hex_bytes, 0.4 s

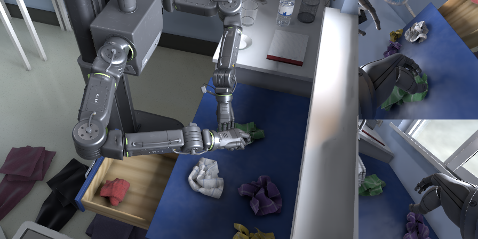R 168 957 683, 45 88 13, 85 -47 24, 36, tips 13 15 104, 20 63 105, 5 64 105, -8 34 55, -18 33 50. L 130 1089 857, 0 100 0, -2 0 100, 31, tips 13 -17 104, 18 -61 105, 3 -61 105, -10 -62 102, -23 -64 92. Base. Camera 1217, -2 77 64, 100 3 0

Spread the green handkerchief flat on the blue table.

8008008008008008008EA80080080080080080080080080080080080080080080081E80E81F80B81981E9B7800800800800800800800800800800800800800800800800800800
